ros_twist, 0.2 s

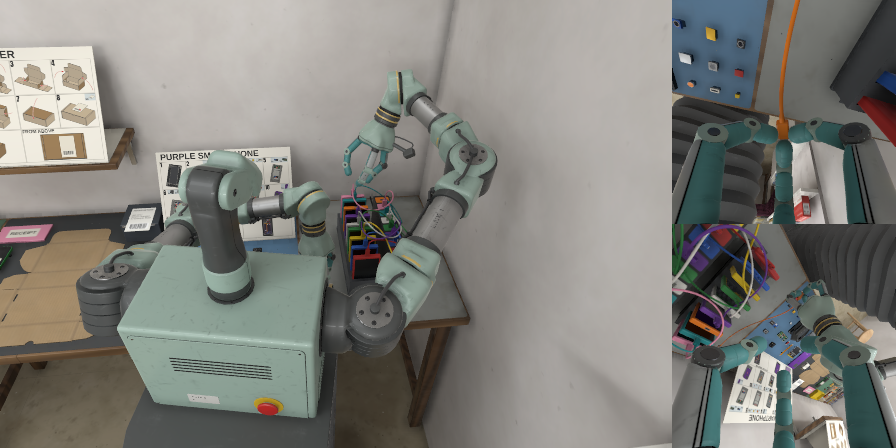R 533 -175 365, -24 35 -91, -48 76 42, 43, tips 0 -30 147, 26 14 146, -26 15 146. L 394 -90 119, -20 -11 -97, 84 -53 -11, 9, tips 0 14 132, 12 -8 132, -8 -4 130. Base. Camera -389 -188 1002, 75 6 -66, 9 -100 2

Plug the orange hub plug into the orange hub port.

right_twist: {linear: {x: 0.000, y: 0.000, z: 0.000}, angular: {x: 0.00, y: 0.00, z: 0.00}}
right_gripper: {position: 0.044}
right_thumb: {thumb_x: 0.000, thumb_y: 0.000, thumb_z: 0.000}
right_index: {index_x: 0.000, index_y: 0.000, index_z: 0.000}
right_middle: {middle_x: 0.000, middle_y: 0.000, middle_z: 0.000}
left_twist: {linear: {x: 0.048, y: 0.005, z: 0.266}, angular: {x: 0.03, y: -0.02, z: -0.56}}
left_gripper: {position: 0.000}
left_thumb: {thumb_x: 0.000, thumb_y: 0.000, thumb_z: 0.000}
left_index: {index_x: 0.000, index_y: 0.000, index_z: 0.000}
left_middle: {middle_x: 0.000, middle_y: 0.000, middle_z: 0.000}
cmd_vel: {linear: {x: 0.000, y: 0.000}, angular: {z: 0.00}}
